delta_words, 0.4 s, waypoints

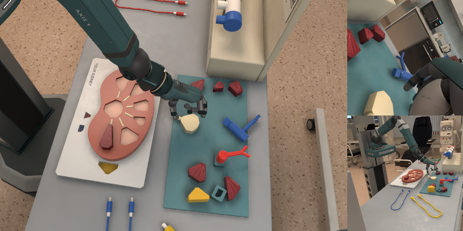R 85 743 370, 17 95 -27, 99 -17 2, 40, tips 15 9 124, 15 85 125, 6 44 74. Camera 1664, 5 90 44, 100 -5 0

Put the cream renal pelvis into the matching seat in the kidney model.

R left 8 up 1 away 3 tipaway 24 cw 23 tipright 8 open 1t499499500i500500500m500500500
